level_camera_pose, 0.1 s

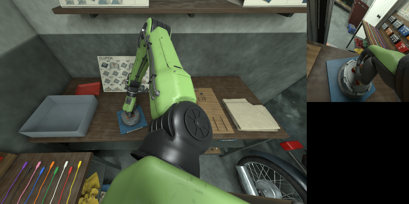R -140 596 361, 0 100 0, -40 0 -92, 0, tips 16 35 107, 21 56 108, 7 45 69, -11 41 61. Base. Head -66 52. Camera 690, 0 79 61, 100 0 0
R465649340500600500460500408000t500500500i500500500m500500500r500500500 B500500500 E500500

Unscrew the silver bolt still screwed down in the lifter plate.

Rt498507497i501492497m500500499
